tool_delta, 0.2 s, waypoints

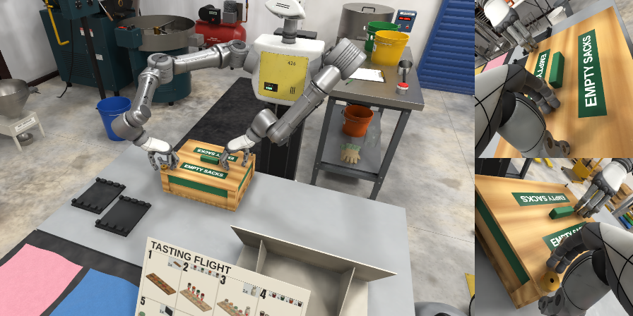R -275 785 987, 1 100 -1, 99 -1 14, 43, tips 14 21 134, 26 81 136, 7 81 135, -11 44 71. L 10 789 1016, -1 100 0, 99 1 12, 50, tips 13 -18 134, 25 -84 135, 7 -84 135, -11 -84 131. Base. Camera 918, 1 60 80, 100 -2 0

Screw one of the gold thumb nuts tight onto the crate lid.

R500500501500502465499t500500500i500500500m500501500r500500500 L500500503501500500501t500500500i500500500m500501500r500501500 B500500500
